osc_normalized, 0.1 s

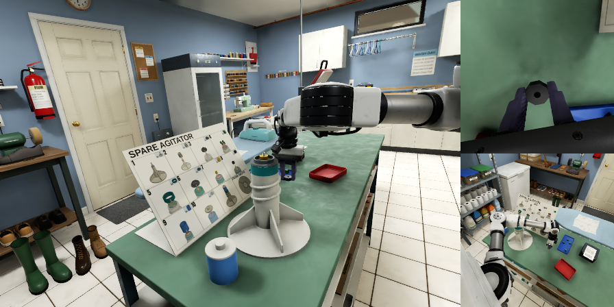R 706 98 51, 1 0 -100, 90 44 1, 29. Base. Camera 155 719 403, 80 -53 -29, -57 -81 -9

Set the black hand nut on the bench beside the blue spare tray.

[0.001, 0.006, -0.056, 0.000, 0.000, 0.000, 0.56, 0.000, 0.000, 0.000]
